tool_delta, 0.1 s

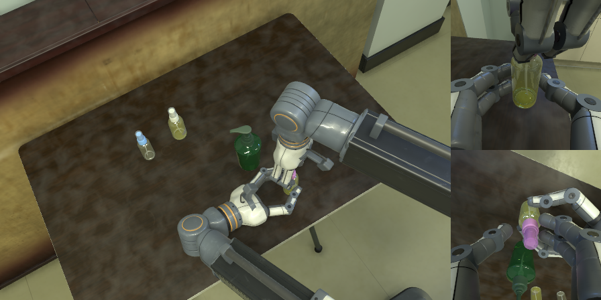R 71 840 407, 3 100 2, -60 4 -80, 31, tips 0 -25 145, 12 23 146, -12 24 146. L 65 896 401, 82 21 53, 54 -1 -84, 26, tips 0 22 145, 12 -21 146, -12 -22 146. Camera 983, -8 87 48, 100 9 0

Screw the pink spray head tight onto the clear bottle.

R499501500500500444500t500500500i500500500m500501500 L500500500500500500485t500481493i500514495m500516495
